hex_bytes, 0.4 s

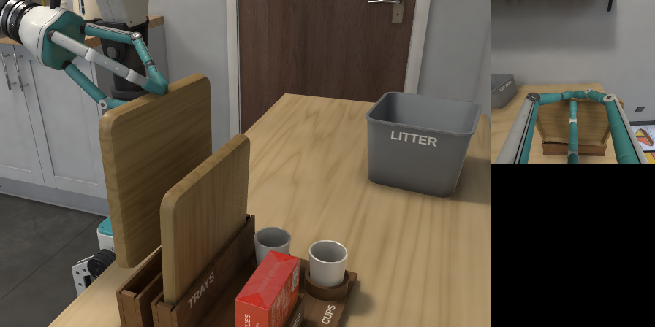R -114 181 589, 86 33 -38, -50 47 -73, 3, tips 0 -4 198, 3 3 199, -13 7 199. Base. Camera 497, -1 44 90, 100 1 0

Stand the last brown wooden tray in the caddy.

80A81980A7F880280BFCF800800800800800800800800800800800800
